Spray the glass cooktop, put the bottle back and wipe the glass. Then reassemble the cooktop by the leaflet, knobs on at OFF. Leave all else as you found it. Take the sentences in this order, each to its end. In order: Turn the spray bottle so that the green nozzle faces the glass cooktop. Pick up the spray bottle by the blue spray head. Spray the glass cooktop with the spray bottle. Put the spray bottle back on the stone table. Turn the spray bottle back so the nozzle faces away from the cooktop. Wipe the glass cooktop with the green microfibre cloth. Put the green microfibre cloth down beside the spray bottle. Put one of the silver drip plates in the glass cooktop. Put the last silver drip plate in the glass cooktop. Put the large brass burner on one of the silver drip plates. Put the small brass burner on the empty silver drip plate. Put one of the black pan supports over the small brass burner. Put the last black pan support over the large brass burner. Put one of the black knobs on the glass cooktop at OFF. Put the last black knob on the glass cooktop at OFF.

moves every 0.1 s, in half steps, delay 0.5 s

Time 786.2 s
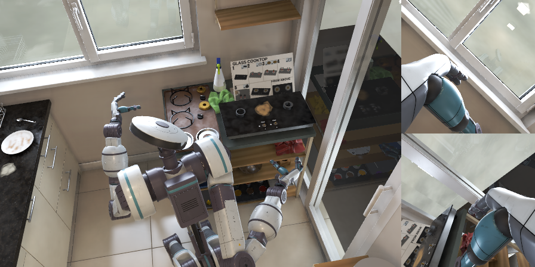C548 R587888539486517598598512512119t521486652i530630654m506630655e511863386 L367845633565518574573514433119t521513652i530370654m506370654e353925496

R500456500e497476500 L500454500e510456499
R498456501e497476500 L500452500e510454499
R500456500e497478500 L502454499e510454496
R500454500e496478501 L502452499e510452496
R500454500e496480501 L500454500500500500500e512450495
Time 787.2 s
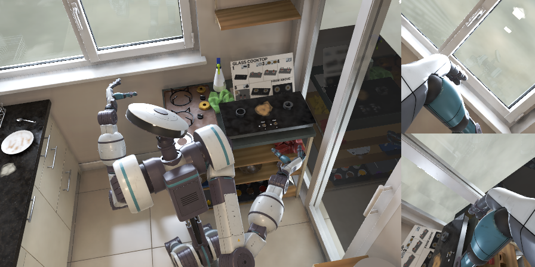C548 R587861539485516598598513512119t521486652i530630654m506630655e509848385 L367816633565518574573515433119t521513652i530370654m506370654e360898498

Re491502505 L498504501499500498500e517482486
L498510501
hold
hold
L502494499
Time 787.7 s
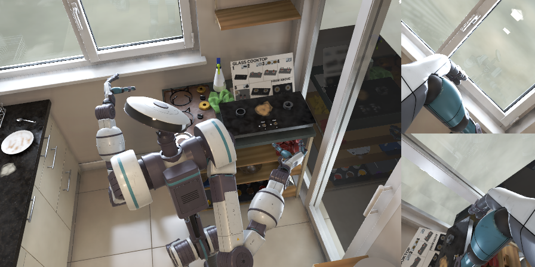C548 R587852539486516598598513512119t521486652i530630654m506630655e507846386 L367808633565517574572515433119t521513652i530370654m506370654e364886495

E501500
E512500
E534501
E565503
E597504
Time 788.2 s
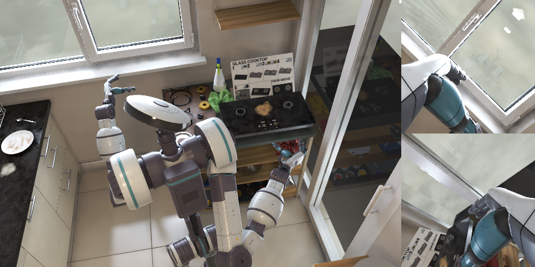C548 R587852539486517598598512512119t521486652i530630654m506630655e506846386 L367810633565518574573514433119t521513652i530370654m506370654e365886494

E625505
E646506
E659506
E663506
E658506
E645506
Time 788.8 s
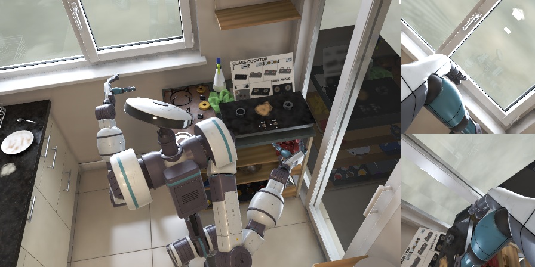C548 R587852539486517598598512512119t521486652i530630654m506630655e506846386 L367810633565518574573514433119t521513652i530370654m506370654e365886494

E623505
E594504
E560502
hold
hold
